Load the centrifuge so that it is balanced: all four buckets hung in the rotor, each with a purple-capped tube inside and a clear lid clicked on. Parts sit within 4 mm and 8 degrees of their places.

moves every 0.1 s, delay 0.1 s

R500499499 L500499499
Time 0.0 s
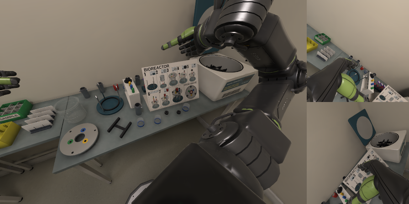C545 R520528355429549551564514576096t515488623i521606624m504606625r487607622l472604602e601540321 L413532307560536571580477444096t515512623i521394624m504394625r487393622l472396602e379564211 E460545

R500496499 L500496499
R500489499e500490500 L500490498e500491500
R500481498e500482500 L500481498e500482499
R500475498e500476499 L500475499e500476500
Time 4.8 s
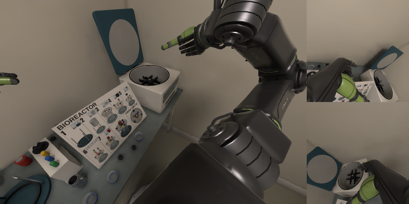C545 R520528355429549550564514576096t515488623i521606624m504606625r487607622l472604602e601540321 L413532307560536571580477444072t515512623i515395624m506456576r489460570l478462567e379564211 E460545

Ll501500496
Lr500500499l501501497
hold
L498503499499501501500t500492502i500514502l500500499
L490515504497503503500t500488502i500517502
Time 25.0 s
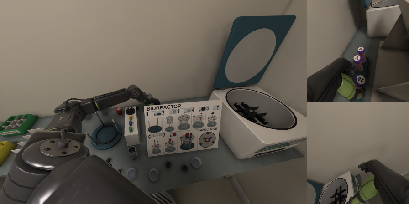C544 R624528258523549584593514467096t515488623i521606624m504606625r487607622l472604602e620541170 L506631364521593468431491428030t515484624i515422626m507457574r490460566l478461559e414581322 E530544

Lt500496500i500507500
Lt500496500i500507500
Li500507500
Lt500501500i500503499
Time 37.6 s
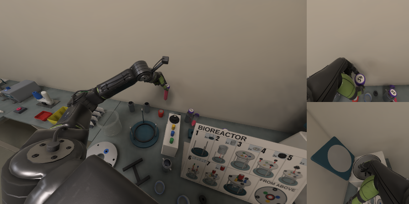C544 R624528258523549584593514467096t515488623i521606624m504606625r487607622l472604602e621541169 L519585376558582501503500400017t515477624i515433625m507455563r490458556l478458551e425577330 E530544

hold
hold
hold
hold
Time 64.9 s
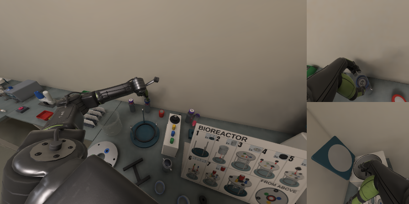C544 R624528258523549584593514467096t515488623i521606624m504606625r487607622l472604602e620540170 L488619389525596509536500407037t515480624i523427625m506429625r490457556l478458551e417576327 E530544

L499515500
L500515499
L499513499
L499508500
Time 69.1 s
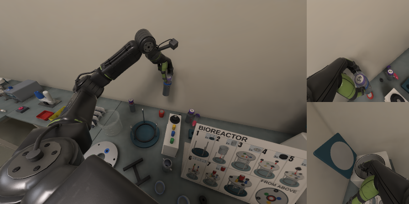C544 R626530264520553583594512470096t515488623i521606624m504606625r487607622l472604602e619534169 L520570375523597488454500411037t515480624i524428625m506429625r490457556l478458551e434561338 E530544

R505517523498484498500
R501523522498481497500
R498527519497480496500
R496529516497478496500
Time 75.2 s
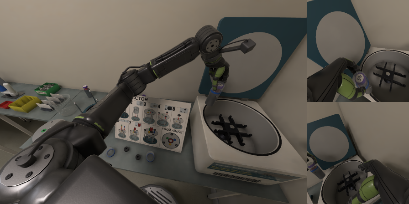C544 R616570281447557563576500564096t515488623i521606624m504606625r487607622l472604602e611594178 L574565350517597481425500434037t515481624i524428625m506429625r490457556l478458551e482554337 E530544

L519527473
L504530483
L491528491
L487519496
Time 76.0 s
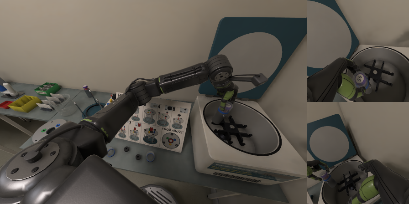C544 R616570281447557563576500564096t515488623i521606624m504606625r487607622l472604602e611594178 L584582334516597480422500437037t515481624i524428625m506429625r490457556l478458551e486564335 E530544

hold
hold
L496498501
hold
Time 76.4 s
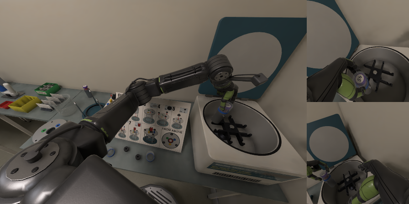C544 R616570281447557563576500564096t515488623i521606624m504606625r487607622l472604602e611594178 L583582335516597480422500437037t515481624i524428625m506429625r490457556l478458551e485564335 E530544

hold
hold
hold
hold
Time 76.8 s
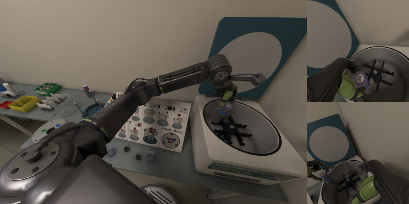C544 R616570281447557563576500564096t515488623i521606624m504606625r487607622l472604602e611594178 L583582335516597480422500437037t515481624i524428625m506429625r490457556l478458551e485564335 E530544

hold
hold
hold
L493510500499500499500
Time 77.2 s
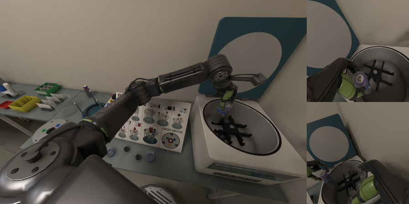C544 R616570281447557563576500564096t515488623i521606624m504606625r487607622l472604602e611594178 L583582335516597480422500437037t515481624i524428625m506429625r490457556l478458551e485564335 E530544

L489522500498500499500
L494530499e490516500
L504530498
L512529497500500499500
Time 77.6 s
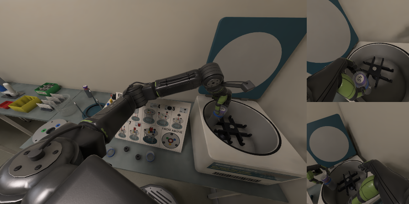C544 R616570281447557563576500564096t515488623i521606624m504606625r487607622l472604602e611594178 L581588335516596479422499437037t515481624i524428625m506429625r490457556l478458551e481570335 E530544

L516528497
L513525497
L508523498
L502520500
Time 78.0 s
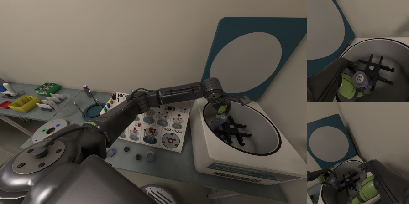C544 R616570281447557563576500564096t515488623i521606624m504606625r487607622l472604602e611594178 L587602334517596478422500438037t515481624i524428625m506429625r490457556l478458551e485576332 E530544

L499517500
L498509499
hold
hold
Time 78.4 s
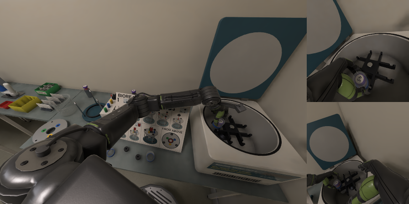C544 R616570281447557563576500564096t515488623i521606624m504606625r487607622l472604602e611594178 L588611334517596478422500438037t515481624i524428625m506429625r490457556l478458551e485580331 E530544

hold
L499498500
Lt501491499i499505499m500504499
Lt500499500i500500501m500501500
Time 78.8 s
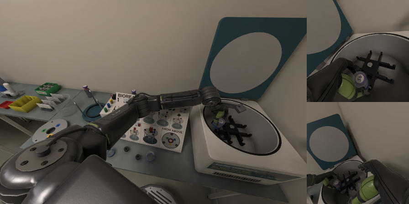C544 R616570281447557563576500564096t515488623i521606624m504606625r487607622l472604602e611594178 L588611334517596478422500438037t515481624i524428625m506429625r490457556l478458551e485580331 E530544

Lt500502500i500498500m500498500
Lt500504500i500496500m500496500
Lt500509500i500489499m500488500r500501502l500501501
L498498499t500509500i500490500r500504504l501502505
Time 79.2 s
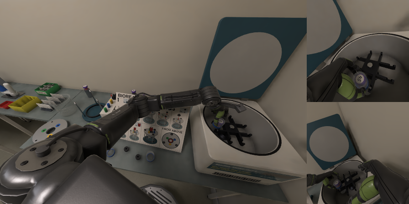C544 R616570281447557563576500564096t515488623i521606624m504606625r487607622l472604602e611594178 L588611334517596478422500438042t515484624i524426625m506427625r490457556l478458551e485579331 E530544

Lt500505500r500501505l500501503
Lt500501500r500501503l501501505
Lt500499500r500499504l501501504
L499499500
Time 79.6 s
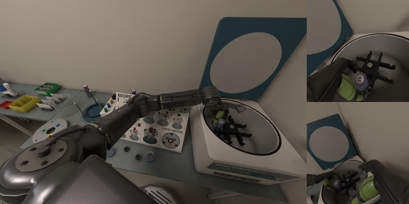C544 R616570281447557563576500564096t515488623i521606624m504606625r487607622l472604602e611594178 L588610334517596479422500438060t515491624i524416625m506417625r490459560l478460555e485579331 E530544

Lr500499503l500501502
Lr500500502
L498496499l500500501
L498484499r500501501
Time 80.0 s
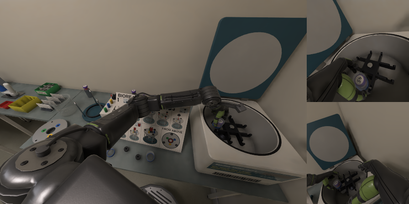C544 R616570281447557563576500564096t515488623i521606624m504606625r487607622l472604602e611594178 L588611334517596478422500437059t515490624i524416625m506416625r490458564l478461559e485579331 E530544

L498472498r500501501
L495466493498500499500
L491467485496500497500e496488506
L483473474493500494500
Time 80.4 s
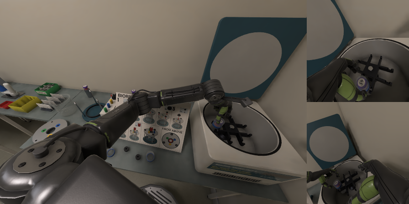C544 R616570281447557563576500564096t515488623i521606624m504606625r487607622l472604602e611594178 L588601332518596477422500437059t515490624i524416625m506416625r490460565l478461560e485575332 E530544

L477481465490500492500
L473489461488500491500
L473494461487501491500
L477496467489501492500
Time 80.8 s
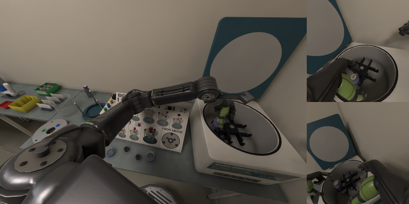C544 R616570281447557563576500564096t515488623i521606624m504606625r487607622l472604602e611594178 L581592321527591468422501437059t515490624i524416625m506416625r490460566l478461560e477579334 E530544

L483497477492500494500
L491498488
hold
hold
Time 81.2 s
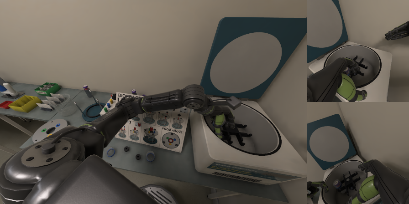C544 R617570281447557563576500564096t515488623i521606624m504606625r487607622l472604602e611594178 L574590308536582456422500437059t515490624i524416625m506416625r490460566l478461560e471586333 E530544

hold
hold
hold
L498499499
hold
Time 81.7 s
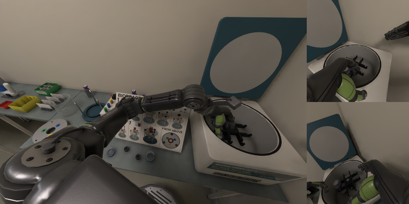C544 R616570281447557563576500564096t515488623i521606624m504606625r487607622l472604602e611594178 L574590308536582456422500437059t515490624i524416625m506416625r490460566l478461560e471585333 E530544

hold
hold
L499499499 B499503500
B497509500
B494518500
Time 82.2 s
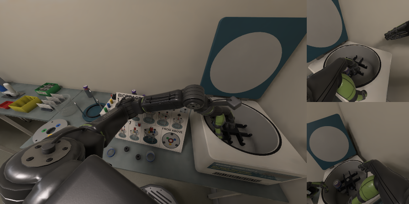C543 R616571281447557563576500564096t515488623i521606624m504606625r487607622l472604602e611594178 L573591308536582456422500437059t515490624i524416625m506416625r490460566l478461560e470585333 E530544

B490527500
B487535500
R495497500 B485543500
B483550500
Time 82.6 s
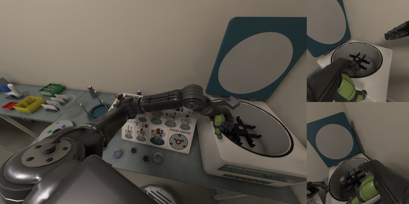C543 R615570281447557562576500565096t515488623i521606624m504606625r487607622l472604602e613594178 L572590308536582456422500437059t515490624i524416625m506416625r490460566l478461560e471586333 E530544

B481555499
B479559499
B478562500
B477564500
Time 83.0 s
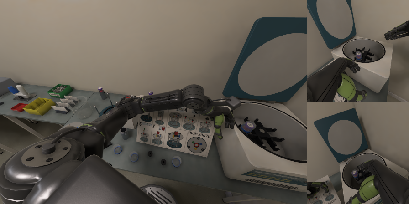C544 R616570281447557563576500564096t515488623i521606624m504606625r487607622l472604602e614594178 L573591308536582456422500437059t515490624i524416625m506416625r490460566l478461560e473586332 E530544

B477565500
B477565500
B477563500
B478561500
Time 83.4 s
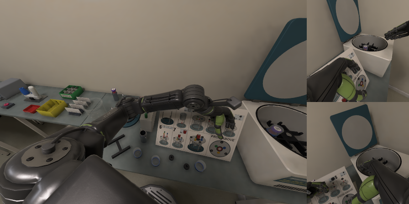C544 R616570281447557563576500564096t515488623i521606624m504606625r487607622l472604602e615594178 L574590308536582456422500437059t515490624i524416625m506416625r490460566l478461560e475585332 E530544

B480557499
B482551499
B484545500
B487538500
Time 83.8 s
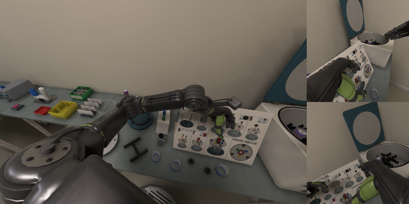C544 R617570281447557563576500564096t515488623i521606624m504606625r487607622l472604602e615594178 L574590308536582456422500437059t515490624i524416625m506416625r490460566l478461560e475585332 E530544

B490530500
B493521500
B495512500
hold
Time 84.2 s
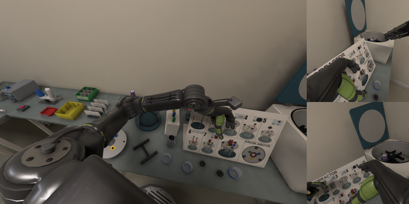C544 R617570281447558563577500564096t515488623i521606624m504606625r487607622l472604602e613594178 L574590308536582456422500437059t515490624i524416625m506416625r490460566l478461560e473585332 E530544

hold
hold
hold
hold
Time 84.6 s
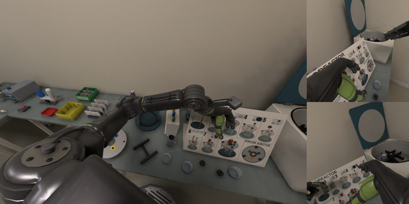C543 R617570281447557563576500564096t515488623i521606624m504606625r487607622l472604602e611594179 L574591308536582456422500437059t515490624i524416625m506416625r490460566l478461560e470585333 E530544

hold
hold
hold
hold
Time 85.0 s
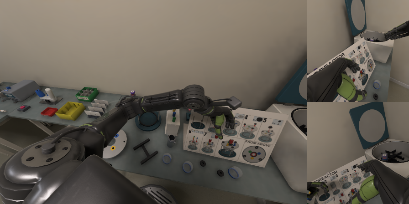C544 R616570281447557563576500564096t515488623i521606624m504606625r487607622l472604602e611594178 L574590308536582456422500437059t515490624i524416625m506416625r490460566l478461560e471585333 E530544

L489512497501501500500
L477527495501502501500
L468538493501503501500
L464544491502504501500
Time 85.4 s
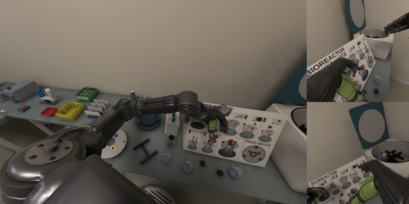C544 R616570281447557563576500564096t515488623i521606624m504606625r487607622l472604602e611594178 L569596306535583456421500438059t515490624i524416625m506416625r490460566l478461560e465589332 E530544

L462547490503504502500
L463547490502504502500
L464547490502504502500
L465544491502504501500
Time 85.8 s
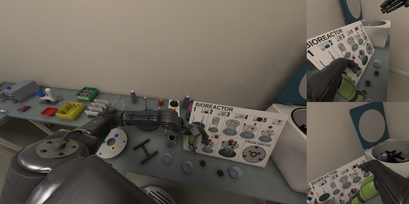C544 R617570281447557563576500564096t515488623i521606624m504606625r487607622l472604602e611594178 L552619302529585457417500444059t515490624i524416625m506416625r490460566l478461560e447598327 E530544

L470536493502503501500e466502488
L477527496
L488514498
L495504499
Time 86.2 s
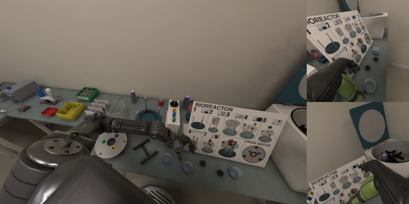C543 R617570281447557563576500564096t515488623i521606624m504606625r487607622l472604602e612594178 L541634299527587458415500447059t515490624i524416625m506416625r490460566l478461560e433600321 E530544

hold
hold
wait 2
L500499500
hold
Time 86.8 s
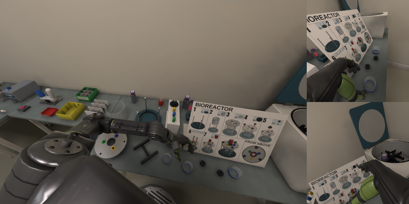C543 R617570281447557563576500564096t515488623i521606624m504606625r487607622l472604602e611594178 L540634299527587458415500447059t515490624i524416625m506416625r490460566l478461560e431600320 E530544

hold
hold
L503510493
L507521486
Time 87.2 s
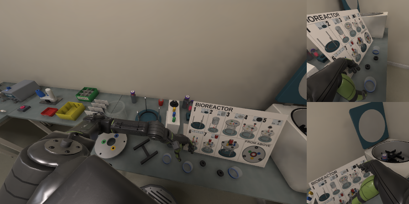C543 R617570281447557563576500564096t515488623i521606624m504606625r487607622l472604602e611594178 L541634299527587458415500447059t515490624i524416625m506416625r490460566l478461560e432600321 E530544

L508525484
L508523486
L506518488
L504511491
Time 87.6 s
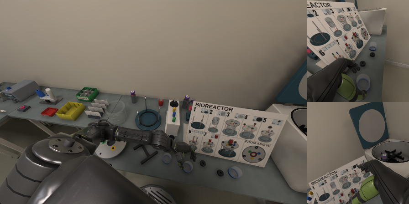C543 R617570281447557563576500564096t515488623i521606624m504606625r487607622l472604602e611594179 L545645293527587457415500447059t515490624i524416625m506416625r490460566l478461560e435607316 E530544

L501505495
hold
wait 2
L498499500t500495500i500505500m500505500
L497499500
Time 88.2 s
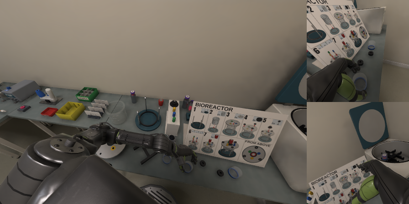C543 R617570281447557563576500564096t515488623i521606624m504606625r487607622l472604602e611594179 L546647291527587458415500447059t515490624i524416625m506416625r490460566l478461560e437609314 E530544

Lt500495500i500505500m500505500
Lt500496500i500505500m500505500
Lt500496500i500505500m500505500
Lt500496500i500505500m500505500
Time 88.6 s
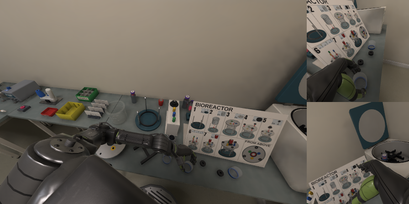C543 R617570281447557563576500564096t515488623i521606624m504606625r487607622l472604602e611594178 L545647291527587458415500447048t515485624i524422626m506422625r490460566l478461560e436609314 E530544

Lt500496500i500506500m500504500
Lt500496500i500506500m500505500
Lt500499500i499501500m500501500
Lt501490498i499503499m500503499r500500499l501500499
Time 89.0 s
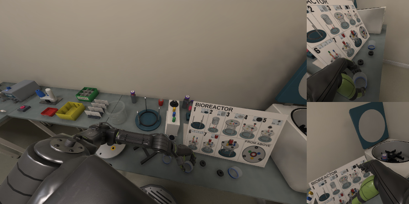C543 R617570281447557563576500564096t515488623i521606624m504606625r487607622l472604602e611594178 L545647291527587458415500447040t515483625i524428626m506427625r490460566l478461560e436609314 E530544

Lt501482496i499507498m500506498r500500497l501500497
Lt502477495i499511498m500509497
Lt501480496i499511498r500500497l501500497
L498497500t502479495i498513497m499511496r500500497l501500498
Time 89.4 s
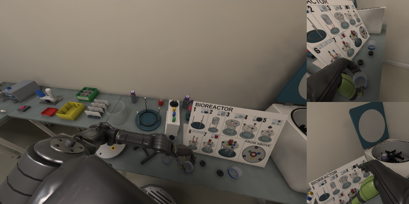C543 R617570281447557563576500564096t515488623i521606624m504606625r487607622l472604602e611594178 L545647291527587458415500447038t515480624i524427625m506427625r490460563l479461557e436609314 E530544

L498486502m499511497l501500498
L498472507r500500497l500500498
L494459517500498500500
L489451526500496500500r500499497l500500498e493473523
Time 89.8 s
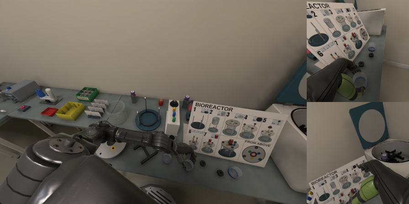C543 R617570281447557563576500564096t515488623i521606624m504606625r487607622l472604602e611594179 L545643292527587458415500447037t515480624i523428625m506428625r490460561l479461555e436607316 E530544

L485447533500495500500
L484446536500495500500
L483447538500494500500t501478495r499499499l500499499
L481450539500492500500
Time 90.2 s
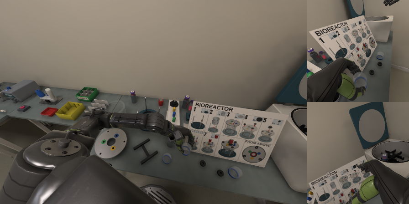C544 R617570281447557563576500564096t515488623i521606624m504606625r487607622l472604602e611594178 L540620306530587460420500440037t515480624i523428625m506428625r490459558l479461553e432594325 E530544

L478453541500490500500
L476457542500487500500r500499499l500499499
L471466544499483499500
L467476545500479499500
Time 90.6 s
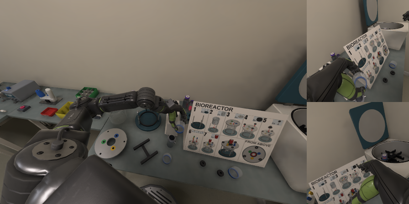C544 R617570281447557563576500564096t515488623i521606624m504606625r487607622l472604602e611594178 L532602322534587464428500431037t515480624i523428625m506428625r490458557l479460552e423581329 E530544

L463487544500476500500
L461496542500474500500
L459501540500473500500
L459503539500474500500
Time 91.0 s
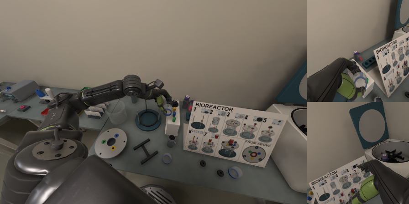C544 R617570281447557563576500564096t515488623i521606624m504606625r487607622l472604602e612594178 L516593344546586479458500409037t515480624i523428625m506428625r490458556l478459551e410573323 E530544

L458504538500474500500e478482485
L458504537500474501500e481484487
L458504537500474501500e485487489
L458505538500474500500
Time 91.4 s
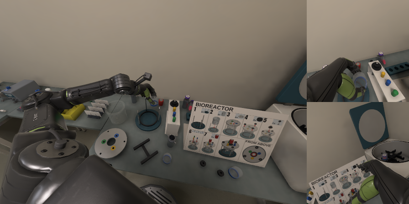C544 R617570281447557563576500564096t515488623i521606624m504606625r487607622l472604602e612594178 L499595361550586498496500400037t515480624i523428625m506428625r490458556l478459551e400565317 E530544

L458506538500474500500
L458506537500474500500
L458508537500474501500
L459509537500474501500
